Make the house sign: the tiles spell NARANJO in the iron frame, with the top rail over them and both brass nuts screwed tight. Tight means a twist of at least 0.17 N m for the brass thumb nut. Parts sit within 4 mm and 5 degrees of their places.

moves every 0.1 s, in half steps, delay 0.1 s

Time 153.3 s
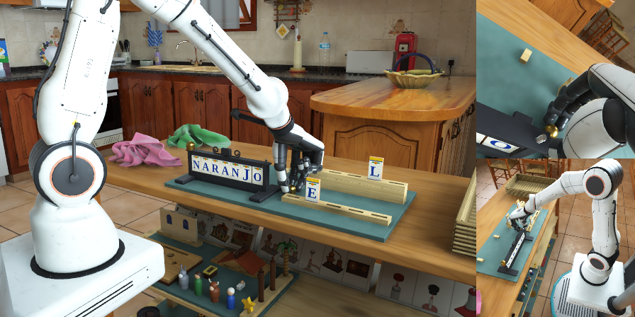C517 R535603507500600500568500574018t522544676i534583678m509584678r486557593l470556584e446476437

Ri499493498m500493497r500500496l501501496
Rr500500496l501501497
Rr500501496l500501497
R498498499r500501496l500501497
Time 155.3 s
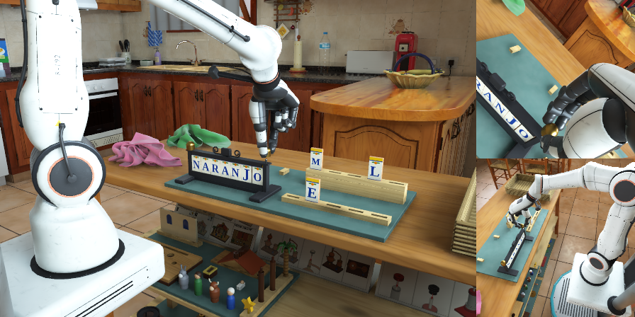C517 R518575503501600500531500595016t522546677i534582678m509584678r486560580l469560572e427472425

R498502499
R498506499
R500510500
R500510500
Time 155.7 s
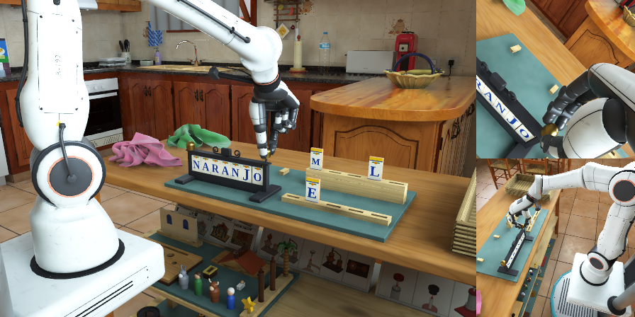C517 R518576503500600500531500595016t522546677i534582678m509584678r486560580l469560572e428472425

R500510500
R498506499
R498504499
hold
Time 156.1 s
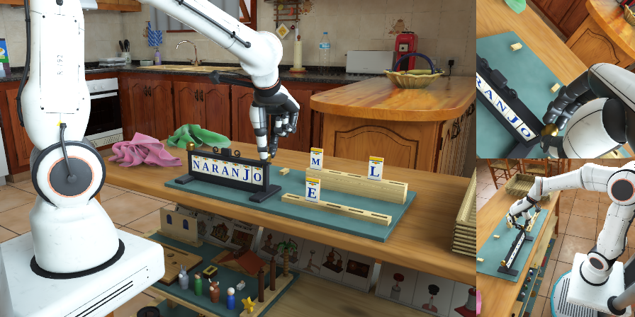C517 R518579504500600500531500595016t522546677i534582678m509584678r486560580l469560572e429472426

hold
hold
R498500499t502513496r500501499
R498502499500502500500
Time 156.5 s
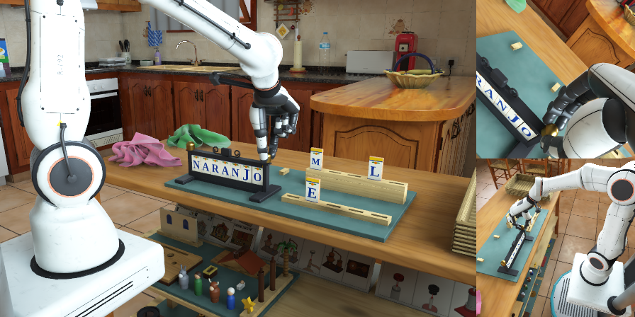C517 R518579504500600500531500595016t522546677i534582678m509584678r486560580l469560572e429472426

R500502500500516500500
R498502499500532500500
R498502499500540500500
R498502499500540500500
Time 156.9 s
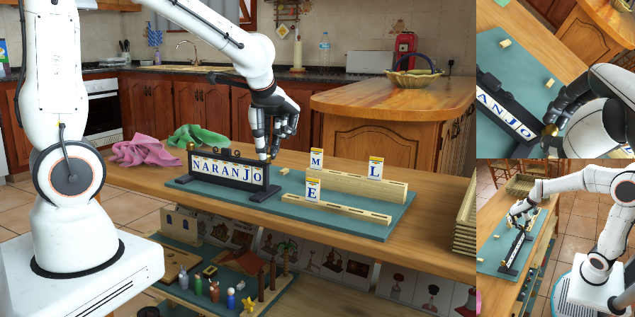C517 R518579504500600500546500589016t522546676i534582678m509584678r486561579l469560572e426472425

R498502499500540500500
R498502499498538499500
R498502499498536499500
R498502499498534499500
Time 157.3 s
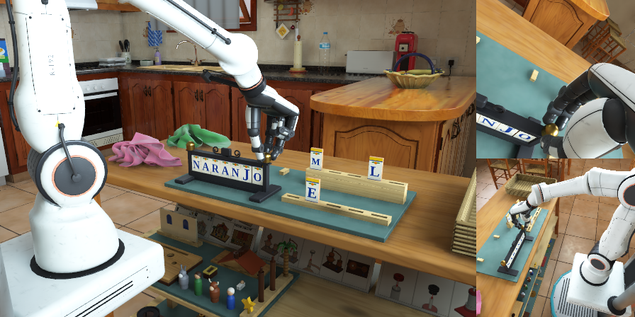C517 R518579504500600500569500572015t522546676i534582678m509584678r486561579l469560572e422472422

R498502499500532500500
R496502498500532500500
R496502498498534499500
R498502499498536499500
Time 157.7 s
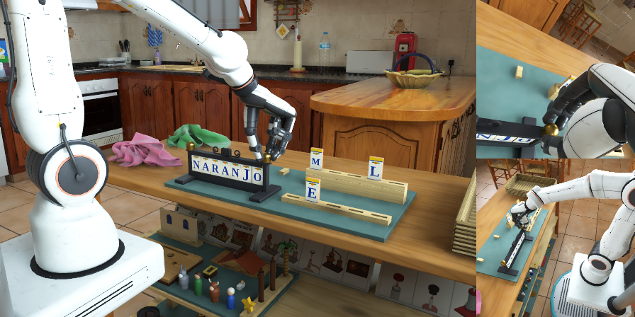C517 R518579504500600501585500553015t522546676i534582678m509584678r486561579l469560572e420472421

R498502499498540499500
R498502499499542502500
R498502499499544502500
R498502499498546499500t503512497i498494498
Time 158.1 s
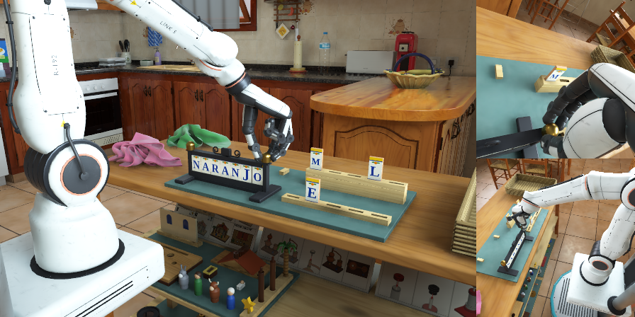C517 R518579504500600501597500525015t522546676i534582678m509584678r486561579l469560572e421472422

R498502499498560499500
R498502499499578502500
R498502499499592502500
R497502501496600503500
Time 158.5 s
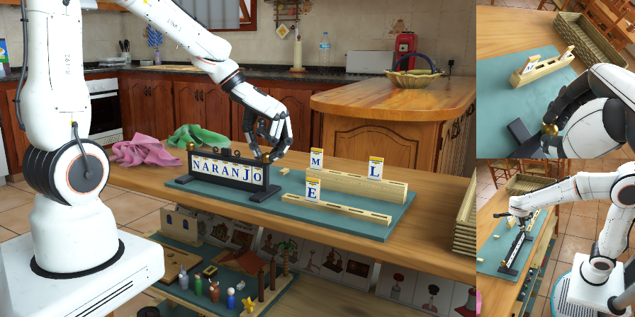C517 R518579503500600502597500475016t523546676i534583678m509584678r486561579l469560572e426472428

R499502502496602503500
R499502502498604504500
R497502501498604504500
R498502499498606504500
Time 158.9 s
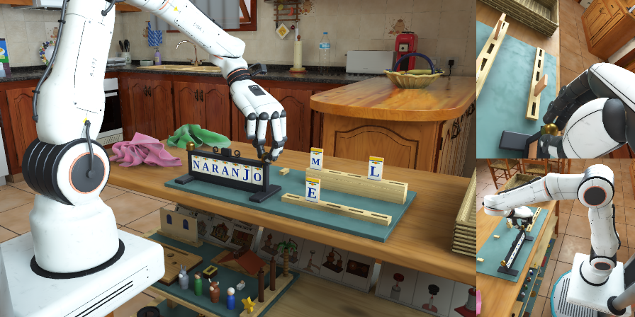C517 R518579503501600501544500410016t523546676i534583678m509584678r486561579l469560572e442479451

R498502499500608504500t500512497
R498502499501606503500
R497502501501608503500
R497502501501606503500
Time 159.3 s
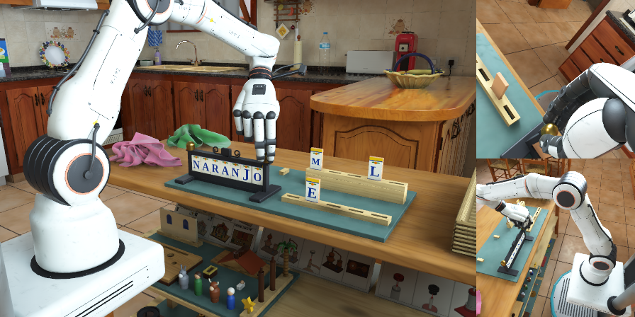C517 R518579503502600500475500403016t523546676i534583678m509584678r486561579l469560572e453486460

R498502499503606504500
R498502499503604504500
R498502499503602504500
R498500499504600502500
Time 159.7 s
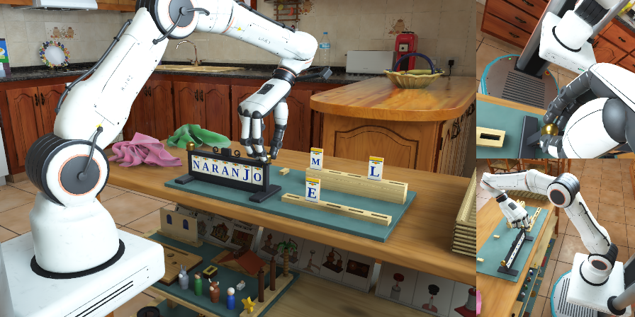C517 R518579503501600498413500450016t523546677i534583678m509583677r486561579l469560572e465493461

R498500499504590502500
R497500501504556502500
R497500501504520500500
hold
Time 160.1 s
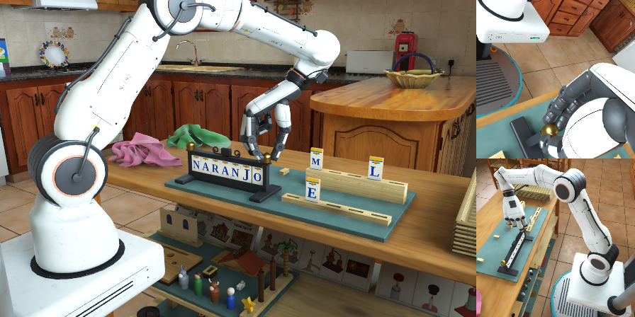C517 R518580503500600498400500500016t523546677i534582678m509583677r486561579l469560572e468491454

hold
Rt499509498i499495499m499496499
R498500499502498501500t500503499i500498499m500499499
Rt500499500i500501500m500501500
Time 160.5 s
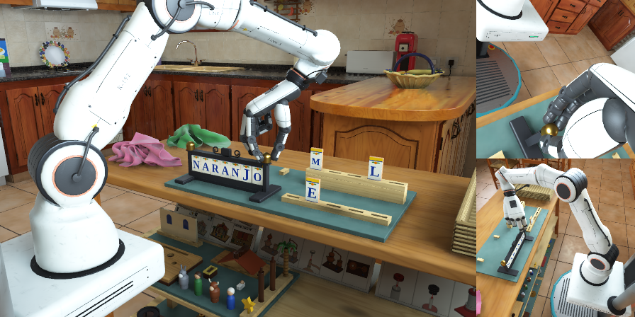C517 R518579503500600499400500500016t523546677i534582678m509583678r486561579l469560572e467490453

R499502502500492500500t500499500
R498500499500460500500t500499500i500502500m500502500
R498500499500424500500t500498500i500502500m500503500
R497500501500406500500t499495500i500507500m500507500r500499502l500499502
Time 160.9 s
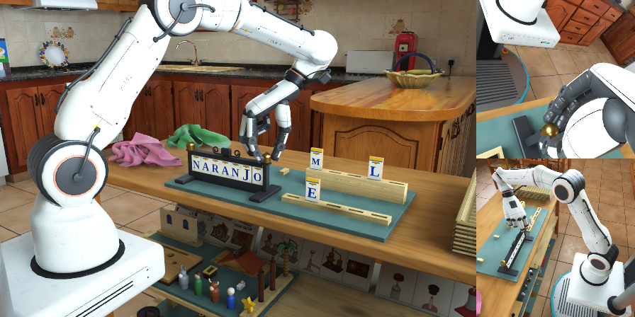C517 R518580503500600501404500471021t523543677i534585678m509586678r486561579l469560572e467492457

R497500501498398499500t499492500i500511500m500510500l501496504
R498498499496394498500t499495500r500497508l500498506
R498498499496392498500r500498506l501498508
R498498499496390498500t499501500
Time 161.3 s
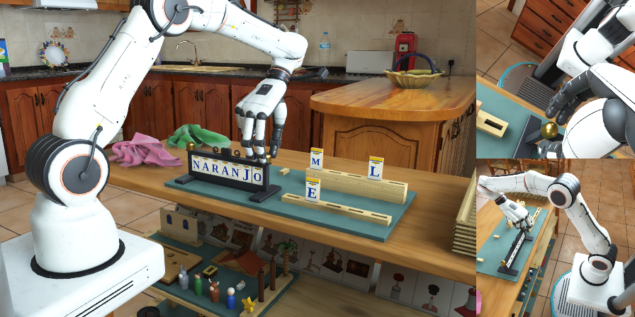C517 R518580504500600501444501417038t522537677i534595678m509595678r486558585l469557577e462492461

R498498499497388496500r500500503l501499505
R498496499497388496500
R499496497497388496500r500500503l501500502
R498496499499388497500r500500503
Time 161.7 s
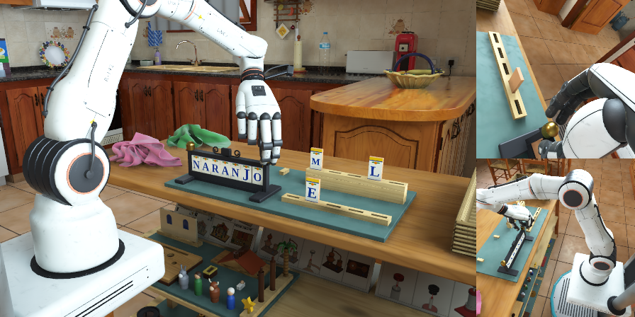C517 R518580504499600500525500403037t521537677i534596678m509596678r486558589l469556583e448483457

R498496499501390498500r500500503
R499494497501392498500r500500503l500500501
R497494496502396496500r500499502
R496496498502402496500
